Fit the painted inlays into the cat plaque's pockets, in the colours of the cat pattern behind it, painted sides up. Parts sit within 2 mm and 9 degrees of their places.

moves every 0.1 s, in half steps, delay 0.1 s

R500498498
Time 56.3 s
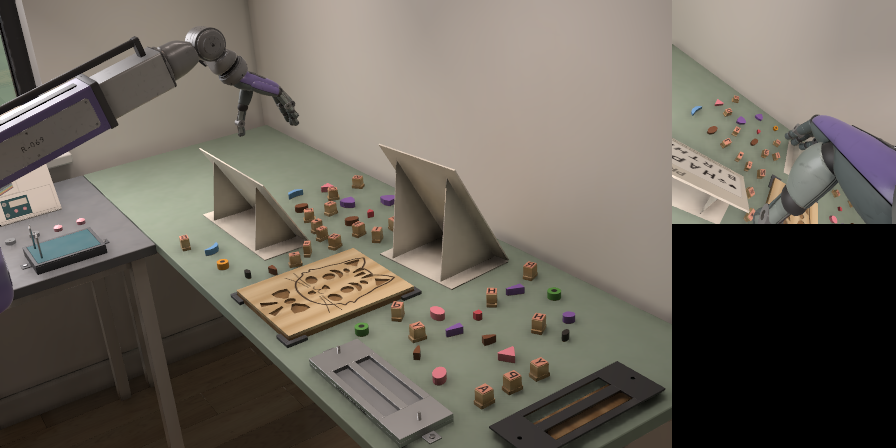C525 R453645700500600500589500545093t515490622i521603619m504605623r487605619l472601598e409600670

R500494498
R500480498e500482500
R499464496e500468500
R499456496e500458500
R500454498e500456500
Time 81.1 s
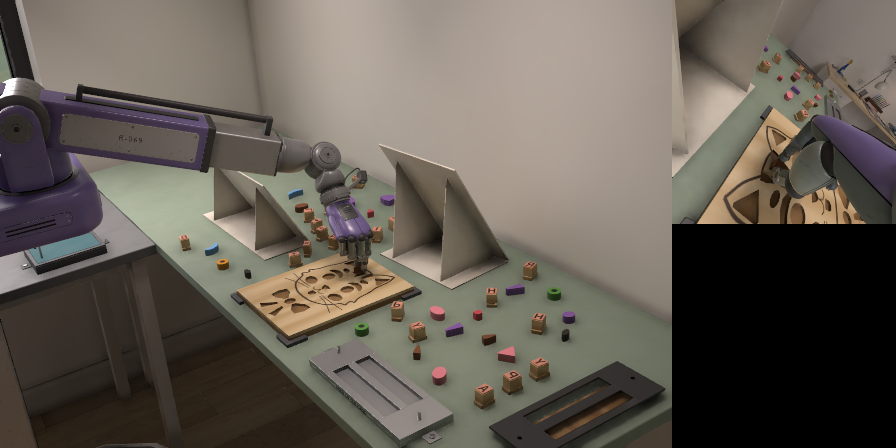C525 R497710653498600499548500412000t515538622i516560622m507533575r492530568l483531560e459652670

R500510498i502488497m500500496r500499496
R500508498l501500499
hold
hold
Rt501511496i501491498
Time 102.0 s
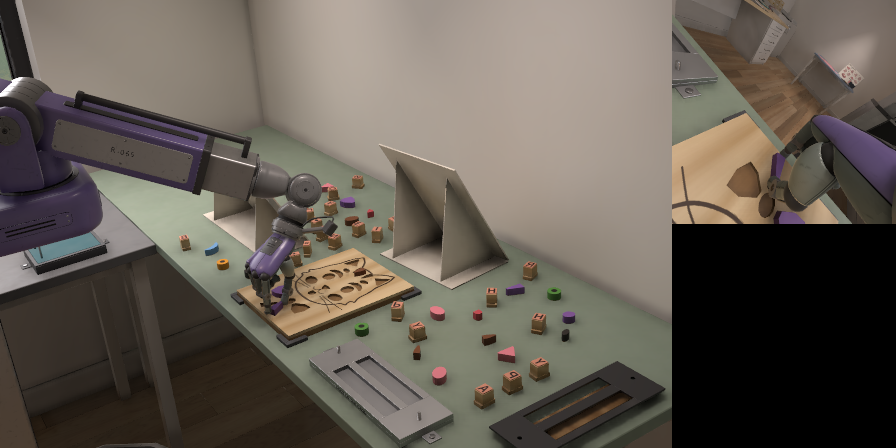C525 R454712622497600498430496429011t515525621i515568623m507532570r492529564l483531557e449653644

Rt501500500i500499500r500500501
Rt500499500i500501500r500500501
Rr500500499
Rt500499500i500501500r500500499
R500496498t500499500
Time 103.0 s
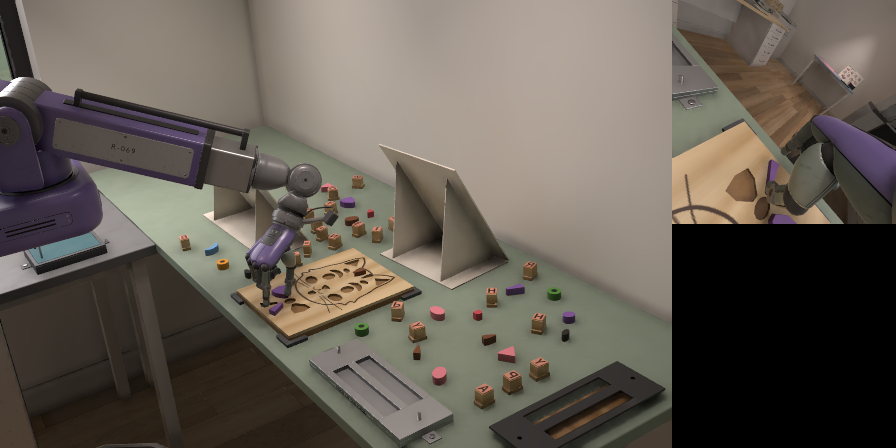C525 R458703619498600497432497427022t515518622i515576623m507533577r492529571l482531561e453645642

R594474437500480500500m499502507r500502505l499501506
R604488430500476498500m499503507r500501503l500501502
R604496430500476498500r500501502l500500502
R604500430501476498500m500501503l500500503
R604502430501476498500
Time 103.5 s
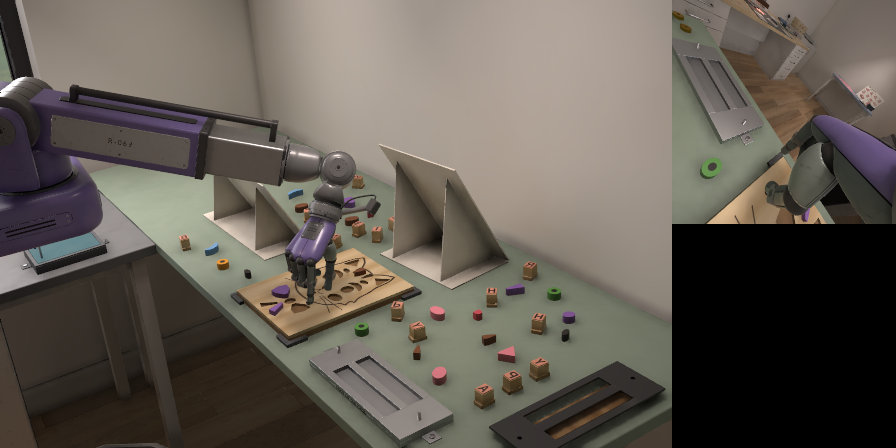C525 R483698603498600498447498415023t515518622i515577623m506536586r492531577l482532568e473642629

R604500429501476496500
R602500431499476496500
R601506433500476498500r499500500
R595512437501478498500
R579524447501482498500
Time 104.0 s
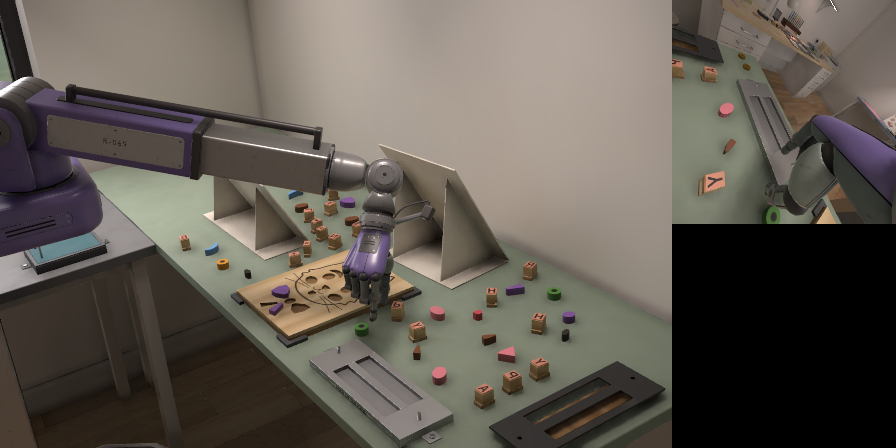C525 R510699585499600500466499406023t515518622i515577623m506536587r491531578l482532570e494644615

R556532461499488496500
R532536480499492496500
R512530491500496498500
R501518498
hold
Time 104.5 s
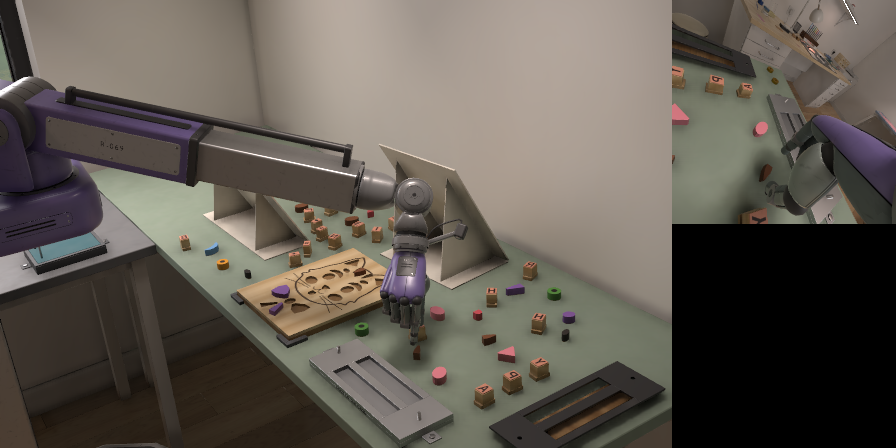C525 R520707578499600500474500404023t515518622i515577623m506536587r491531578l481532570e500651610

hold
hold
hold
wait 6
R498516500t500503501i500497500
R498532500
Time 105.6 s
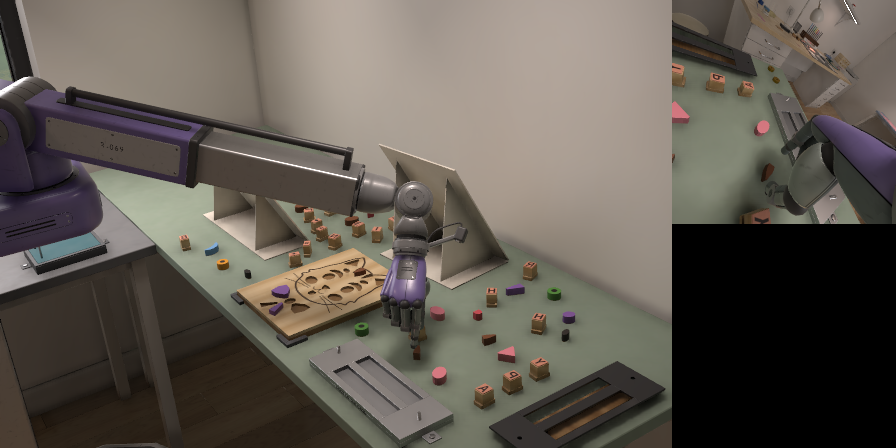C525 R520709578500600500474500404022t515519622i515576623m506536587r491531578l481532570e500652610

R498538500t500503500
R498532500
R498518500
hold
hold
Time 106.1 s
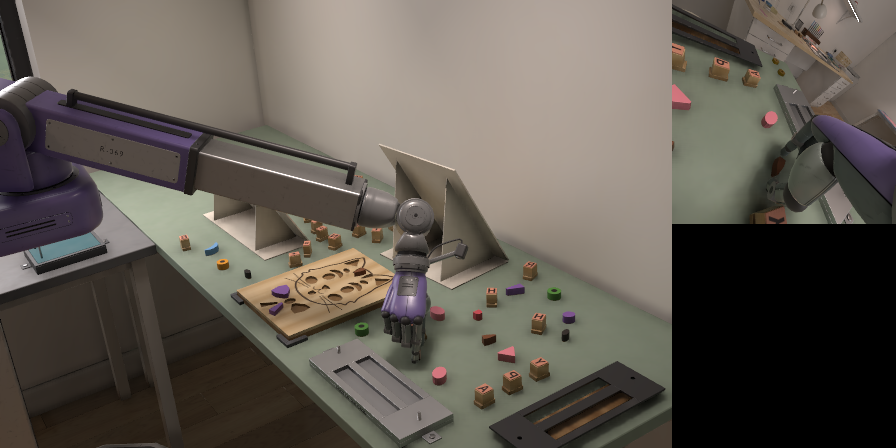C525 R520715578500600500474500404018t515522622i515574623m506536587r491531578l481532570e500658610

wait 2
Rt500502500i500491499
Rt500506500i500490499
Rt500509500
Rt500502499m500500499
Rt500505498i501493499m500499497r501499496l501500498
Rt501508497i502488498m500498496l502499496
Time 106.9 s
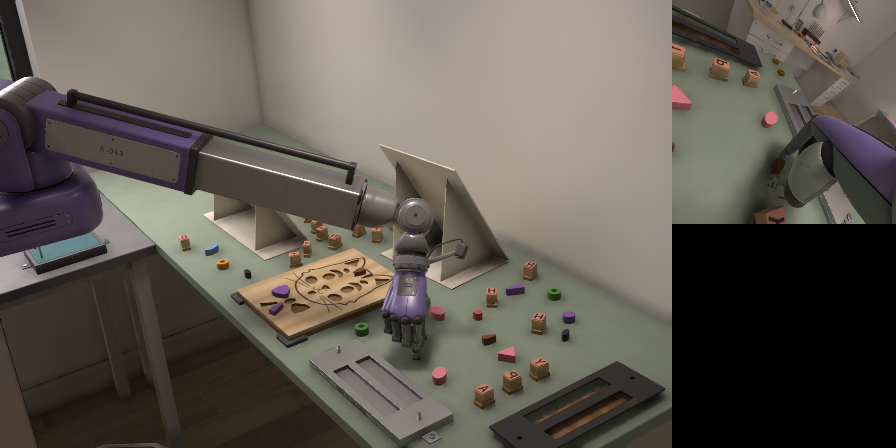C525 R520715578500600500474500404009t515527622i515565622m506536586r491531578l481532570e500658610

Rm500498496r500499496
Rt501512497i502488497m500498496r500499496l502500496
Rt501514497m500498496r500499496l502500496
Rm501499496r500499496l501500496
Rt501513497m501499496r500499496l501499496
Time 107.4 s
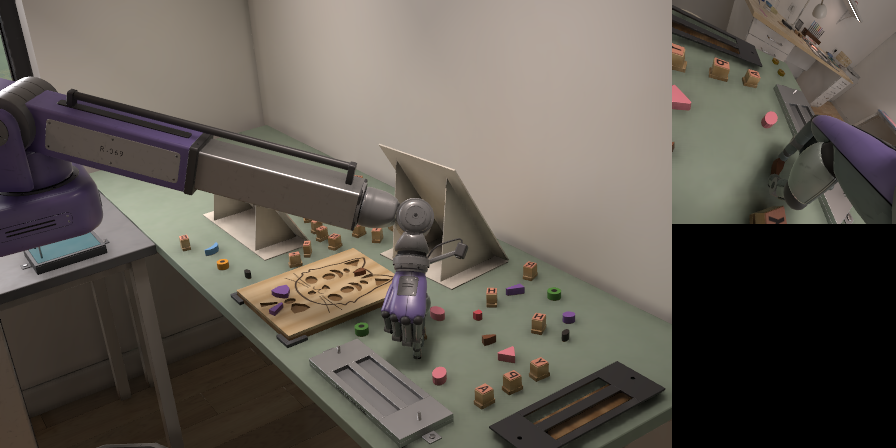C525 R520715578500600500474500404005t515528622i516563622m506533580r492530572l483531563e500658610

R498490500t501512497i501488497m500499496r500499496l500499496
R498472500m500499496r500499496
R496448509500492500500m500499496r500499496l500500498
R491426523500478500500
R486426545500460500500m500500497r500500497l501501499
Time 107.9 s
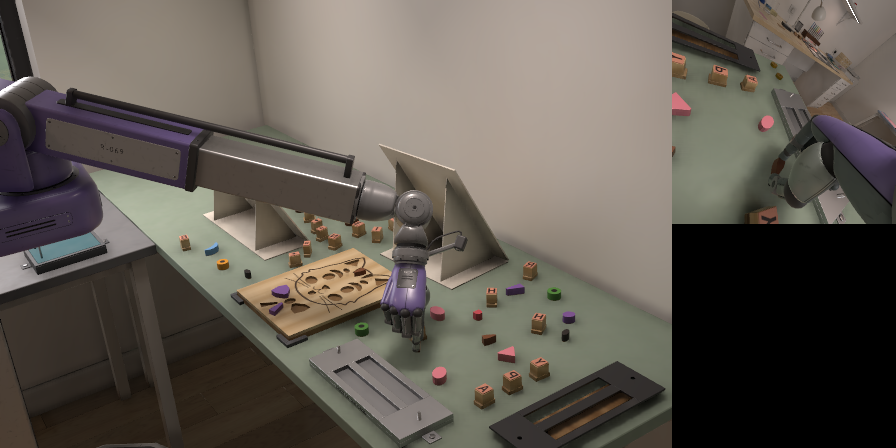C525 R520708579500600500478500403004t515528622i516563622m507531574r492528567l483530558e497649612

R480446567500440500500
R475472583500426498500
R474488587500422498500m500501498r500501498
R475496589500420500500
R475500589500420500500
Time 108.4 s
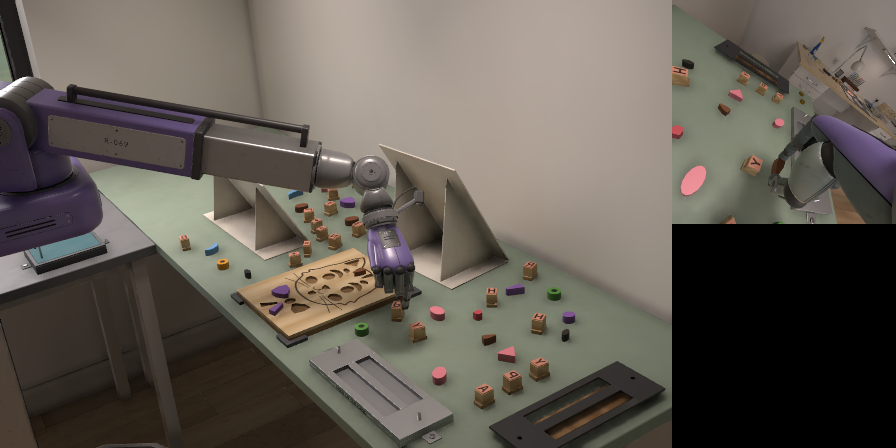C525 R515698598500600499536500407005t515528622i516563622m507532571r492528565l484531557e475642627

R473500589500420498500
R473500589501420498500
R475500589502418500500
R474500587502418500500
R474500585501420498500
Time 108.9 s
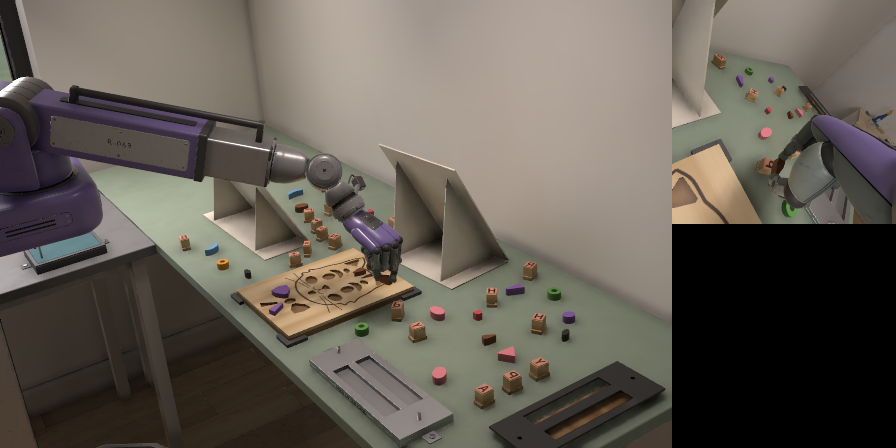C525 R508698622500600498589499455005t515528622i516563622m507533570r492529565l484531557e456641633

R474500587504420499500
R476504586504420499500
R477512582504424499500
R481526571504434499500
R488542550504454499500
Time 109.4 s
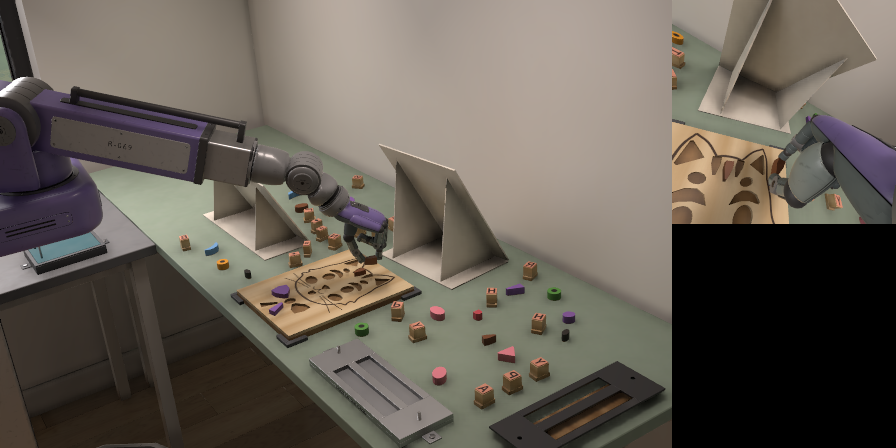C525 R502700644502600499597499523005t515528622i516563622m507533570r492529565l484531557e451644635

R493550529502472501500
R495546512502488501500
R499528502
R500512500
hold
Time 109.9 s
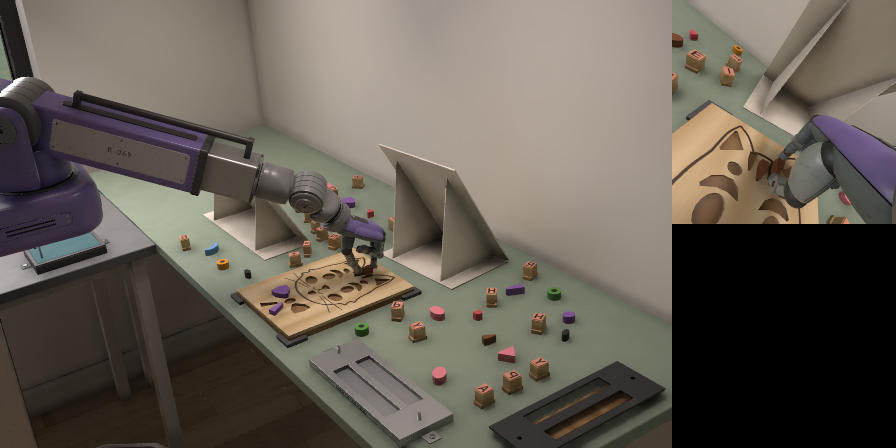C525 R501710649502600501592498539005t515528622i516563622m507533570r492529565l484531557e452651635

hold
hold
R496500499497496497500
R492500500496494493500
R494500500497494495500
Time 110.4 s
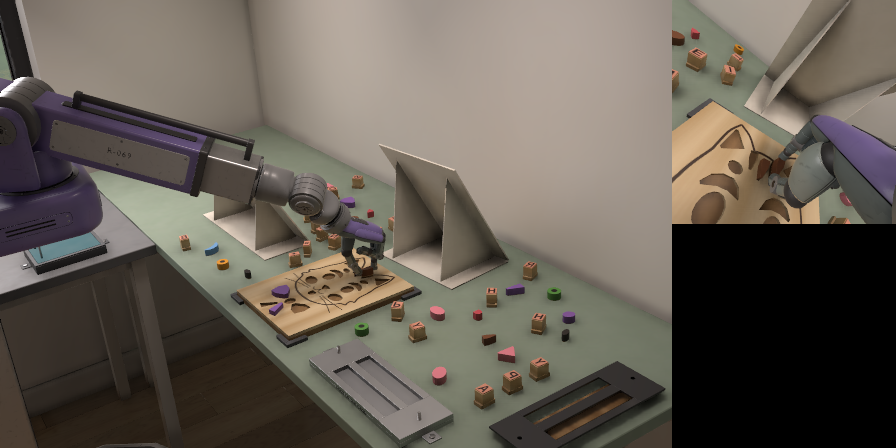C525 R500710649504600499591497541005t515528622i516563622m507533570r492529565l484531557e451652636

hold
R500506498500500500500
R498510500
R500508500
hold
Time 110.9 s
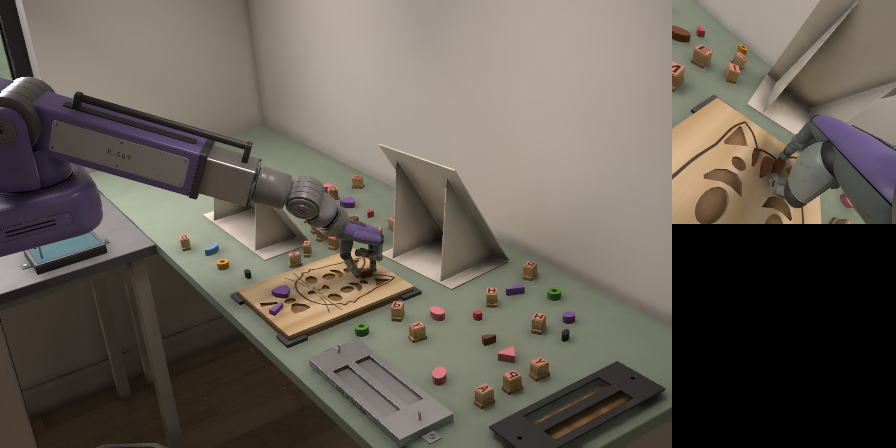C525 R500712649505600499591496542005t515529622i516564622m507533570r492529565l484531557e451653636

hold
hold
Rt502508498i502490498
Rt500503499i500497499r500500499
Rt500499500i500501500r500500501
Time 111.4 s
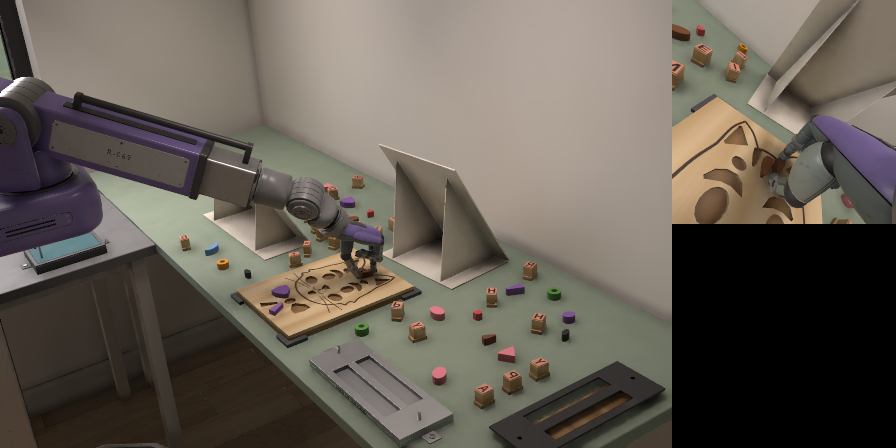C525 R500712649505600499591496542005t516528622i516564622m507533570r492529565l484531557e451653636

Rr499500500
Rt500499500r500500499
R498496500t500499500i500501500r500500499
R500482498t500497500i500503500
R503464495t500496500i500505500
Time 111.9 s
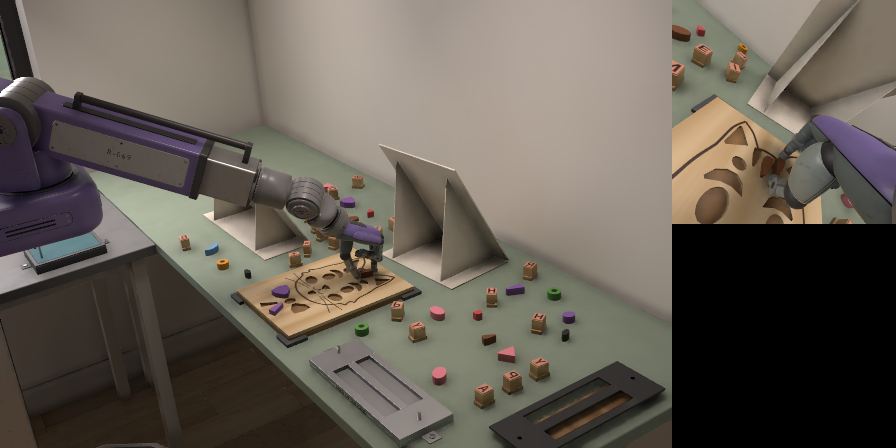C525 R500711649505600499591496542009t515526622i516566623m507533570r493529565l484531557e451652636

R517448477500498500500t500496500i500504500m500500503r500500502l500500502
R535442458500496502500i500503500m500500507r499501505l499500506
R556454434501494504500m500500509r499501505l500499507
R570472416501492504500i500502500m499502509l499501508
R577488406500492502500m499502507r500501503l500500504
